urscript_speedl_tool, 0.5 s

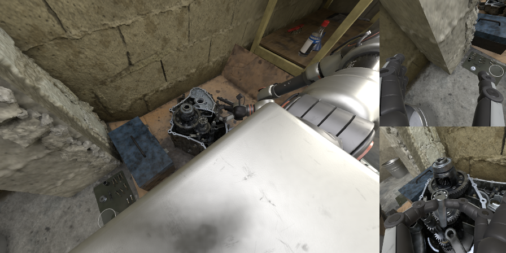R 139 573 435, -95 28 11, 17 20 96, 9, tips 0 -16 129, 23 104 128, 0 10 131, -23 101 131. L -717 419 -86, 7 60 80, 92 28 -29, 126, tips 0 76 145, 23 -74 147, 0 -74 147, -23 -74 147. Base. Camera 922, 0 85 52, 100 0 0

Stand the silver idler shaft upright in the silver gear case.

speedl(in_tool([-0.098, 0.016, 0.025, 0.00, -0.02, 0.00]), a=5) # right
rq_move(255) # right
set_thumb([0.000, 0.000, 0.000]) # right
set_index([0.000, 0.000, 0.000]) # right
set_middle([0.000, 0.000, 0.000]) # right
set_ring([0.000, 0.000, 0.000]) # right
speedl(in_tool([0.000, 0.000, 0.000, 0.00, 0.00, 0.00]), a=5) # left
rq_move(0) # left
set_thumb([0.000, 0.000, 0.000]) # left
set_index([0.000, 0.000, 0.000]) # left
set_middle([0.000, 0.000, 0.000]) # left
set_ring([0.000, 0.000, 0.000]) # left
set_base([0.000, 0.000, 0.000])
